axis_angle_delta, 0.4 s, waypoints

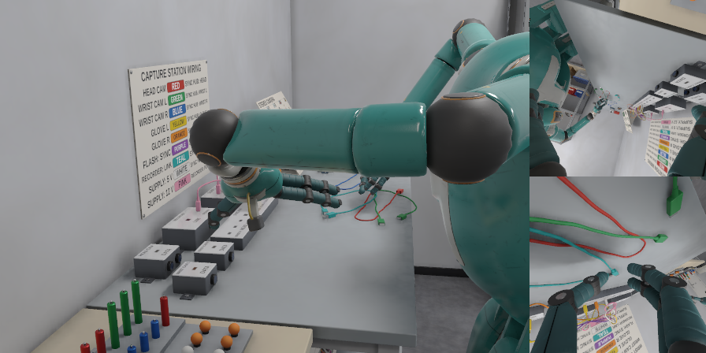R 309 -387 864, 39 60 -70, -56 76 34, 26, tips 0 -22 146, 12 21 147, -12 21 147. L 411 301 1001, -13 -73 -67, 97 6 -26, 126, tips 0 101 126, 12 -102 129, -12 -102 128. Base. Camera 209 1140 1275, 24 -94 -24, -97 -24 -3

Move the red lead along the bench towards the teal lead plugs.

right position: -1.1 -16.4 0.8; rotation: -0.40 -0.06 0.91 24.7; gripper: 2.6; thumb: 0.0 0.0 0.0; index: 0.0 0.0 0.0; middle: 0.0 0.0 0.0
left position: 0.0 0.0 0.0; thumb: 0.0 0.1 0.0; index: 0.0 0.0 0.0; middle: 0.0 0.0 0.0
